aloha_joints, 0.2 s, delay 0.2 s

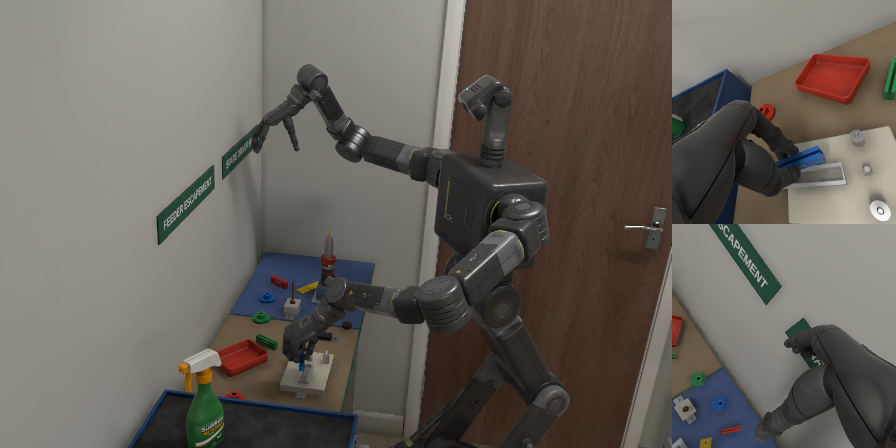R joints 89 57 -41 93 70 -106 25, 482 -370 513, 0 0 -100, 100 0 0, 96, tips 15 -12 123, 21 106 124, 4 106 125, -13 107 122, -28 104 102. L joints 72 31 -100 94 36 -53 79, 518 69 90, -1 -11 -99, -99 12 0, 9, tips 15 -25 125, 24 -48 125, 6 -51 124, -10 -43 56, -22 -42 51. Torso joints 372. Base. Camera 899 1495 1059, -29 -88 -38, -96 29 5
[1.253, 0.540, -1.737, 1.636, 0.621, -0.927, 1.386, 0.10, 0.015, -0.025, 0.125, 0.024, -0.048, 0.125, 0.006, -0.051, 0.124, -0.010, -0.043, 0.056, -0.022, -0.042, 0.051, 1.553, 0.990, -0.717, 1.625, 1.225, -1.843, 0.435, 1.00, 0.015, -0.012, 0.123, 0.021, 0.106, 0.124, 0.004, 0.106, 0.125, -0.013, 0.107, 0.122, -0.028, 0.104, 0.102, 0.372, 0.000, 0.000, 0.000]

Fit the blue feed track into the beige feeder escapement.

[1.273, 0.563, -1.785, 1.620, 0.728, -0.742, 1.135, 0.00, 0.019, -0.042, 0.121, 0.021, -0.042, 0.122, 0.005, -0.046, 0.122, -0.010, -0.043, 0.056, -0.021, -0.042, 0.051, 1.552, 0.991, -0.717, 1.625, 1.224, -1.842, 0.434, 1.00, 0.015, -0.012, 0.123, 0.021, 0.106, 0.124, 0.004, 0.106, 0.125, -0.013, 0.107, 0.122, -0.028, 0.104, 0.102, 0.372, 0.000, 0.000, 0.000]
